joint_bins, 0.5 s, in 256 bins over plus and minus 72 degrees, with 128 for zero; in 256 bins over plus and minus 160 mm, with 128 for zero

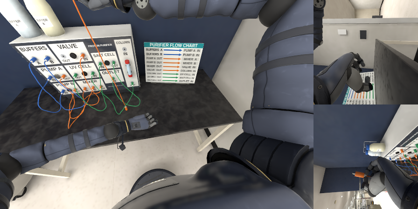R joints 129 34 -114 99 -45 -15 -67, 586 38 622, 4 87 49, 91 17 -37, 0, tips 17 36 106, 19 52 108, 7 44 65, -10 42 57, -21 41 52. L joints 61 31 -101 104 22 9 -16, 421 -115 75, 52 -68 -51, 57 73 -38, 21, tips 17 -22 107, 17 -72 108, 6 -44 74, -10 -40 66, -21 -39 59. Torso joints 714. Base. Head -22 52. Camera 120 -28 599, 58 -23 -78, -37 -93 0

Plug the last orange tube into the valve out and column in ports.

133 126 134 118 131 140 131 0 128 128 128 128 128 128 128 128 128 128 128 128 128 128 128 128 128 128 128 128 128 128 57 128 128 128 128 128 128 128 128 128 128 128 128 128 128 128 128 128 128 128 128 128
